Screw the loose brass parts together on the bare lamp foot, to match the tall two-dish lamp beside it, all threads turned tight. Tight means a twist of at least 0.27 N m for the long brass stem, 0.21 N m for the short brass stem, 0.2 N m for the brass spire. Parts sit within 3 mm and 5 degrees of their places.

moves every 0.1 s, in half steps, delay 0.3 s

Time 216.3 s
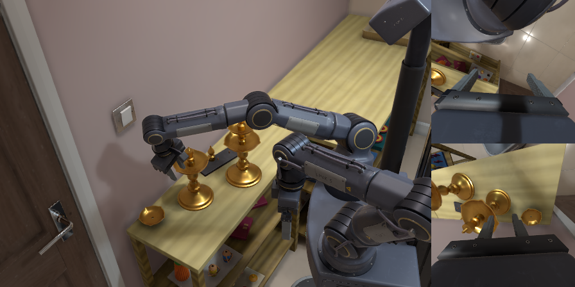C538 R451745518516596525450529419040e519685517 L532719440500600500475500403110e584650383

R493524486506462498500
R492524488506462498500
R491528489504462499500
R491526489506464501500
R488528489506462501500
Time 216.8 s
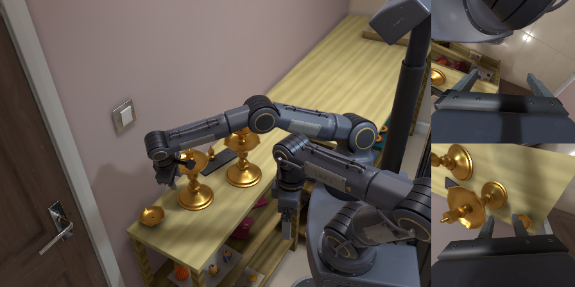C538 R449752514508594534482535408040e520685512 L532719440500600500475500403110e584650383

R488532489506462501500
R486534490506462501500
R485536488507462503500
R483538489507462503500
R482540491507462503500
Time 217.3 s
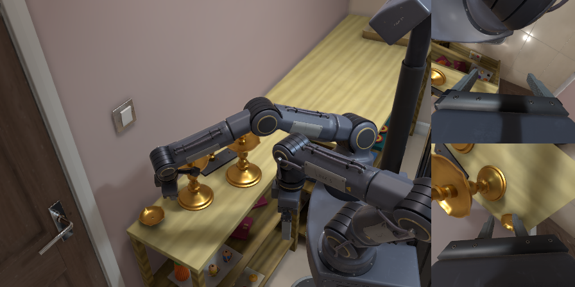C538 R445761511494592539514540409040e521685509 L532719440500600500475500403110e584650383

R480542492504462502500
R480546492504462502500
R477550494505462504500
R477552494506462506500
R476552497505466504500
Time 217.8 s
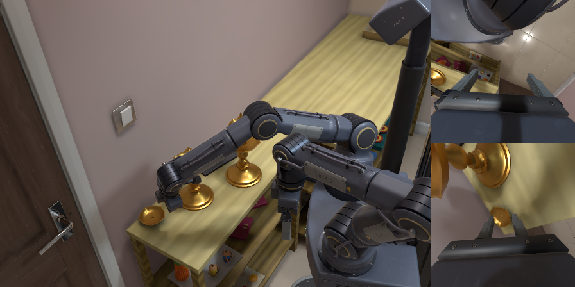C538 R440771508480590540541544421040e521686507 L532719440500600500475500403110e584650383

R478550500503468505500
R483534504502476503500
R492520506501486502500
R495508503
R499502503498498501500
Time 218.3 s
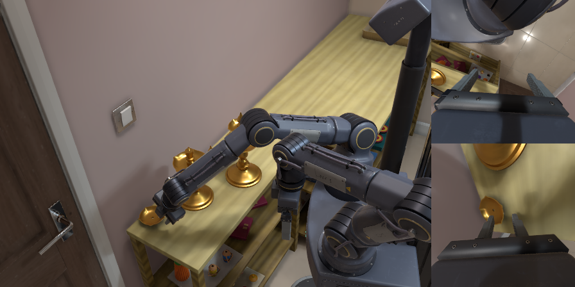C538 R434785507465587535562550439040e519692507 L532719440500600500475500403110e584650383

hold
hold
hold
hold
hold
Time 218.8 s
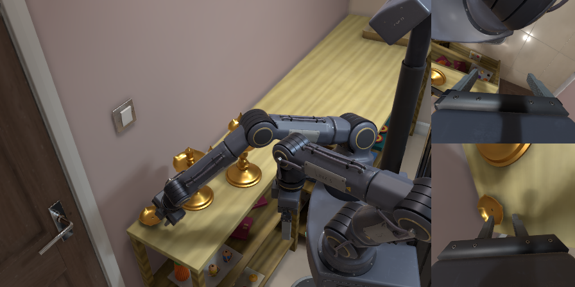C538 R433787508463587533565550442040e518694508 L532719440500600500475500403110e584650383

R498504504501500502476
R491514508
R487526513500502500500
R487532516
R490526514
R496516508
R501508504
hold
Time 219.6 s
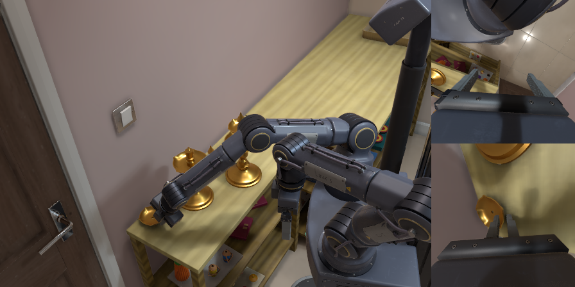C538 R430792510463587534564550442016e516700509 L532719440500600500475500403110e584650383

R501498502
hold
R501498502500500500484
hold
hold
hold
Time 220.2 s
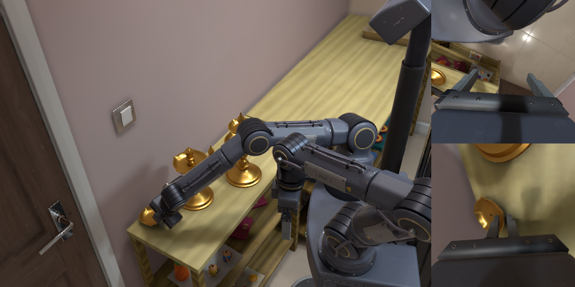C538 R429794511463587534564550442016e515703509 L532719440500600500475500403110e584650383

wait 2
R503496501
R503484501
R503470501
R508452497
R516440495
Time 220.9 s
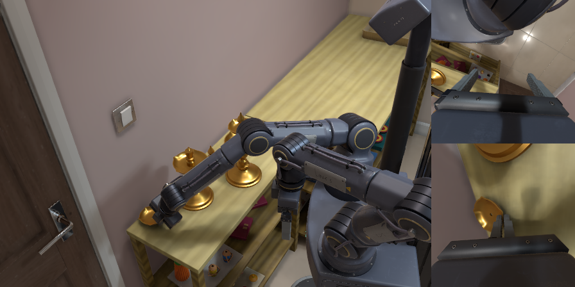C538 R429794511463587534564550442004e515703509 L532719440500600500475500403110e584650383

R524418489
R534404487
R539394491
R543394500
R540392514
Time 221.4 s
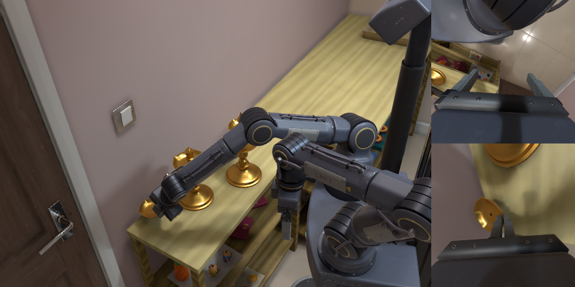C538 R433778509463587534564550442004e521686509 L532719440500600500475500403110e584650383

R538392525
R538398542
R538404554
R545412564
R554420567
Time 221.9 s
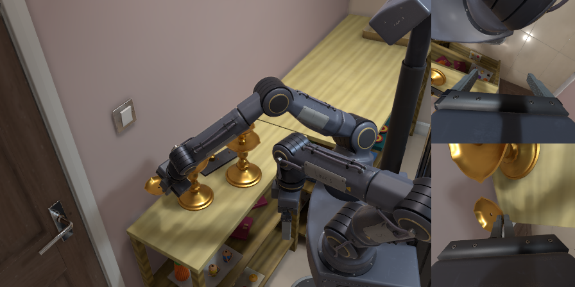C538 R442753511463587534564550442004e530668513 L532719440500600500475500403110e584650383

R566432564
R575442559
R571464549
R560488537
R539510522
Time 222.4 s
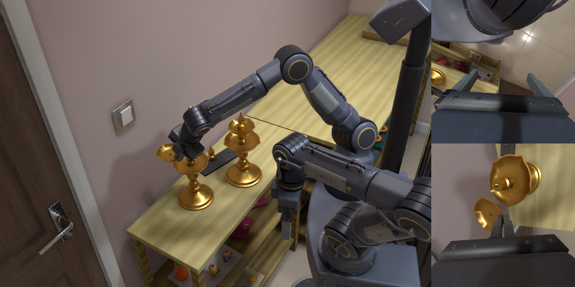C538 R457730528463587534564550442004e551648528 L532719440500600500475500403110e584650383

R519518511
R508514504
hold
hold
hold
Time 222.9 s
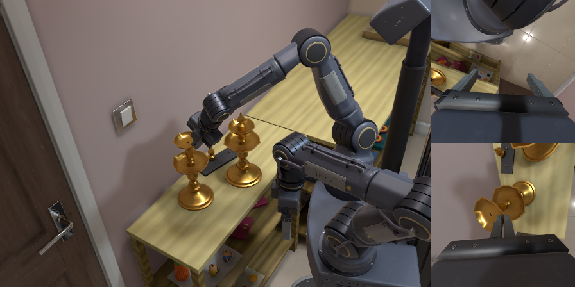C538 R467730535463587534564550442004e557644532 L532719440500600500475500403110e584650383

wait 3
R502502499
R503508498
R503510498
R502510499
R503510501
